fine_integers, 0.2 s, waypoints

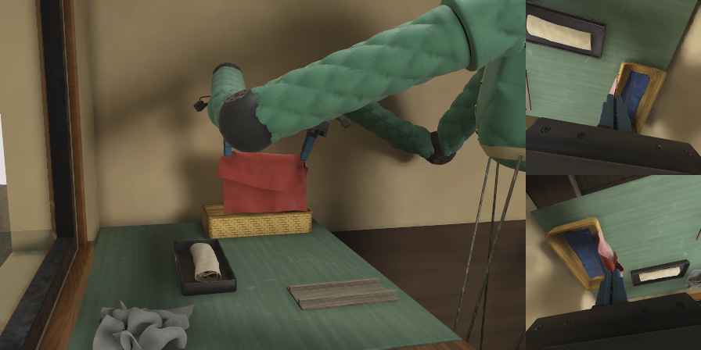R 655 -178 253, 27 20 -94, -61 79 -1, 2. L 837 -37 271, 1 -1 -100, 62 -79 1, 3. Base. Camera 140 1219 467, 41 -89 -18, -91 -42 1
65472,-17772,25330,-9078,26585,1510,203,83713,-3659,27131,29588,10209,111,277,0,0,0

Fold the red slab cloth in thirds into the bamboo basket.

64027,-16602,23614,-9084,26563,1460,343,82181,-2314,25497,29209,10085,301,492,1,-27,-2
